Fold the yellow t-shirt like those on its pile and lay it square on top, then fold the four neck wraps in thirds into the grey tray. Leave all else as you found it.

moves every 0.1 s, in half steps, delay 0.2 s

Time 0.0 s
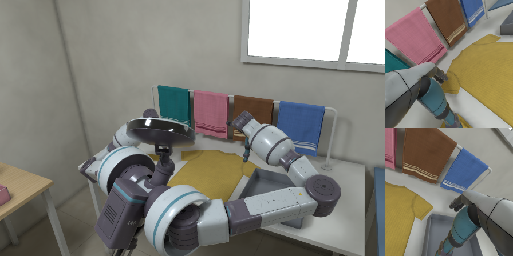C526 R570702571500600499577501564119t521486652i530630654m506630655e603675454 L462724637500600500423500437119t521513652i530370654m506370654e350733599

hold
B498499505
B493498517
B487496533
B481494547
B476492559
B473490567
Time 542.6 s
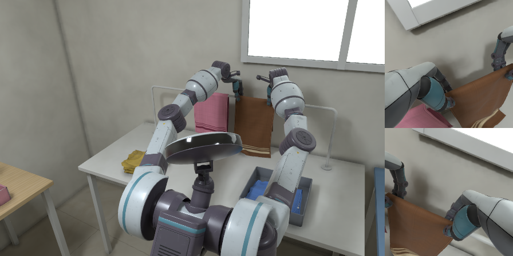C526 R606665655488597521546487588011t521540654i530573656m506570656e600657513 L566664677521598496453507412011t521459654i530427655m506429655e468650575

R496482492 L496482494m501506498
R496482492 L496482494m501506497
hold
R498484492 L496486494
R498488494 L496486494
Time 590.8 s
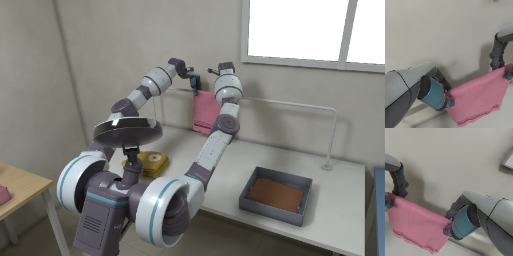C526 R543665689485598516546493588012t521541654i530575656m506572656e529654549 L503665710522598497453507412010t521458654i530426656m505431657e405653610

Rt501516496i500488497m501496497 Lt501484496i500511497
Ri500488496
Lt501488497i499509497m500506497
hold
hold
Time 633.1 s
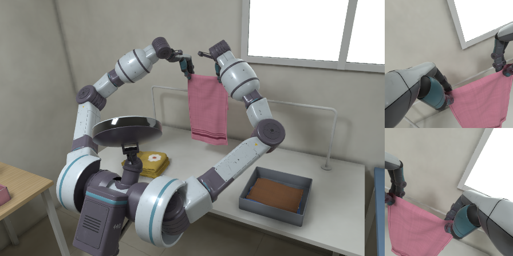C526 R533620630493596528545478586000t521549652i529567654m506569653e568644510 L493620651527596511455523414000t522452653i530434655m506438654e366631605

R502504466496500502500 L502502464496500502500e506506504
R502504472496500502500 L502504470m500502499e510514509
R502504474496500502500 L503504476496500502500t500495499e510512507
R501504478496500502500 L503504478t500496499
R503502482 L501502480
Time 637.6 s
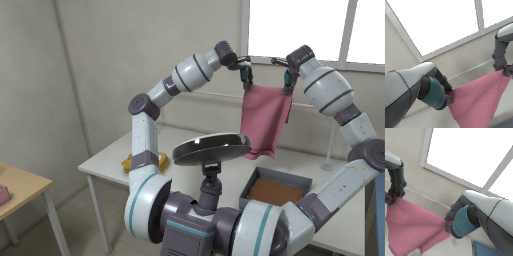C526 R605622579491597524545483588000t520549652i530566655m506566653e646644464 L564621600525597506455517412000t522452653i530434655m505439654e438632566

B500472501
B500475501
B500477500
B500480500
B500483500
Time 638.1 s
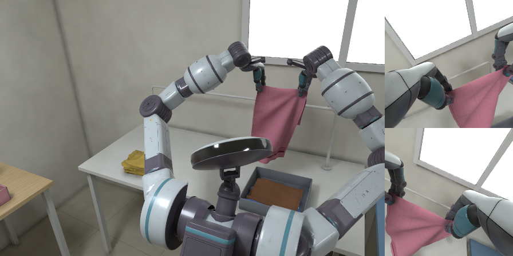C526 R620622571491597524545483588000t520549652i530566655m506566653e660644457 L579621592524597506455517412000t522451653i530433655m505439654e452632559

B500486500
B500489500
B500492501
B500495501
hold
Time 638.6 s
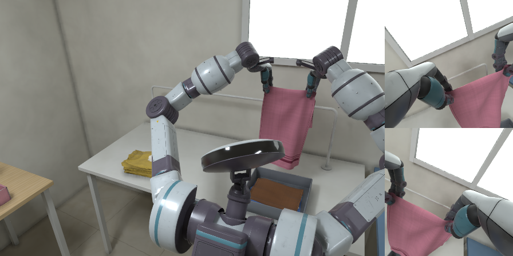C526 R627622567491597524545483588000t520550652i530566655m506566653e668644453 L586621588524597506455517412000t522451653i530433655m505439654e460632555

hold
hold
hold
hold
hold
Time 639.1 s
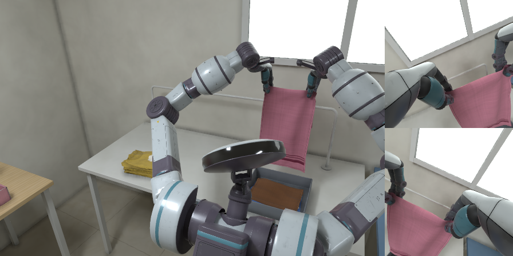C526 R627622567491597524545483588000t520550652i530566655m506566653e669644453 L586621588525597506456517412000t522451653i530433655m505439654e461632554

hold
hold
hold
hold
hold
hold
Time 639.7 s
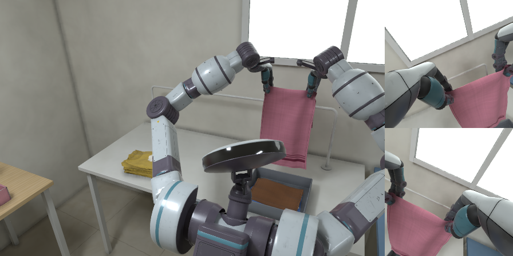C526 R627622567491597524545483588000t520550652i530566655m506566653e669644453 L587621588525597506456517412000t522451653i530433655m505439654e461632554

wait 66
R500504500 L500504500
R500508498 L500508500
R500512498 L502512498
R500514498498500500500 L502514498500500502500
R500516496 L502518498
R500520496 L500520496
R500524496498502500500 L500524496498502502500
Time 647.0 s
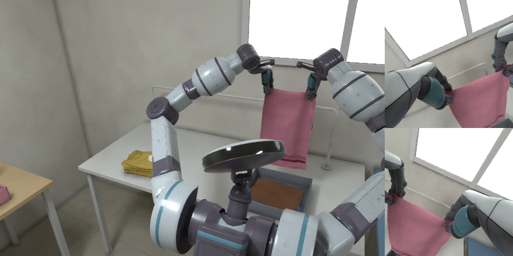C526 R627624567491597523545483588000t520550652i530566655m506566653e670646453 L587624588524597506455517412000t522451653i530433655m505439654e461633555

R500526494 L500526494
R498528492496500500500 L500530494500500502500
R498530492 L500530494500500502500
R496530492498502498500 L500530492498500504500e490508501
R498530492498502498500 L498530492e494506502
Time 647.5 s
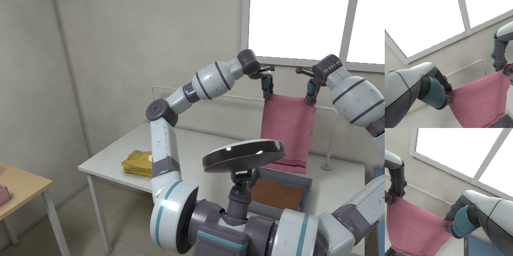C526 R627631565492597521545485588000t520550652i530566655m506566653e672649451 L587630586523597506455516412000t522451653i530433655m505439654e459636556

R496528492496500500500 L496528492500502502500e490508501
R496528492 L494530494500502502500
R494528492e509508487 L494528492498500502500
R495530490498500500500 L497530490
R495528488498500502500 L495528488498500502500
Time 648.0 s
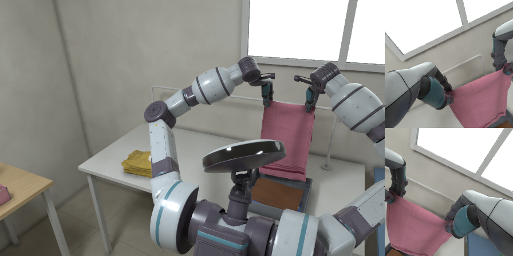C526 R627639563492598519546486588000t520550652i530566655m506566653e674653449 L586639584521598505454514413000t522451653i530433655m505439654e457638557

R493526488498500502500 L493526488
R493520488 L493520488
R491516485498500500500 L491516485498500502500
R491512481496500502500 L489510481
R489508479 L489508477496500502500
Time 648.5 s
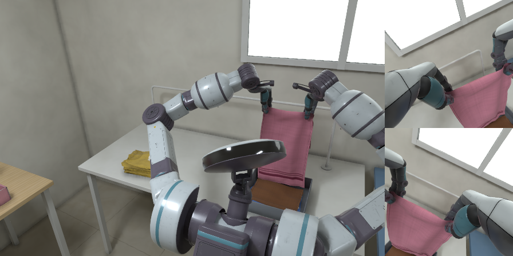C526 R625646560492598518546487588000t520550652i530566655m506566653e676656446 L585645581520598504454513412000t522451653i530433655m505439654e454642557

R487506477498500502500 L489508475
R487506475498500502500 L487506475
R487508475496500502500 L487506475498500502500
R487508475 L487506477496500502500e486494495
R487508475 L487508475
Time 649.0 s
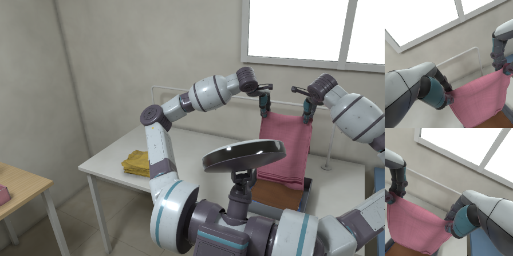C526 R622649554491598516546490588000t520550652i530566655m506566653e677657444 L582648575519598502454510412000t522451653i530433655m505439654e452643557

R487508475498500502500 L485508475498500502500
R485510475496500502500 L487510475
R485510475e505496486 L487510475498500502500
R487510475 L487510475
R487508475498500502500 L485510475498500502500
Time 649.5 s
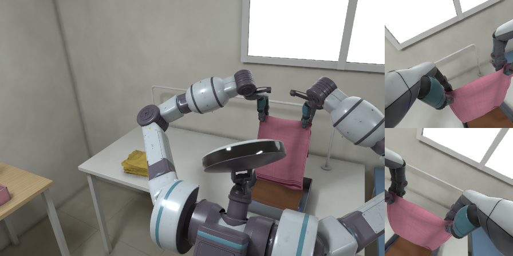C526 R618651547490598514547492588000t520550652i530566655m506566653e678658442 L578650568518598500454508412000t522451653i530433655m505439654e448642556

R485510475 L485510475496500502500
R485512477496500502500 L487512475
R487514477 L489514475
R489514477 L489514477498500502500
R489516477 L489516479e486500497
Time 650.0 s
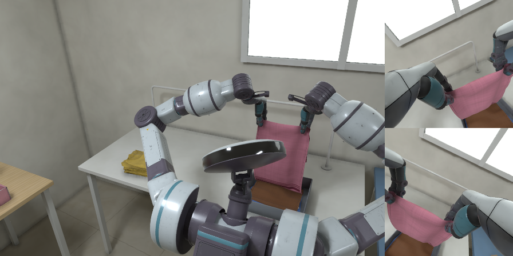C526 R614654540489599513547494588000t520550652i530566655m506566653e680658438 L574653561517599498454506412000t522451653i530433655m505439654e445643556

R489518479498500502500 L489518479
R489522479 L489520479498500502500
R489524481 L489524481
R491526483498500500500 L491528481
R491528481 L491530481498502500500
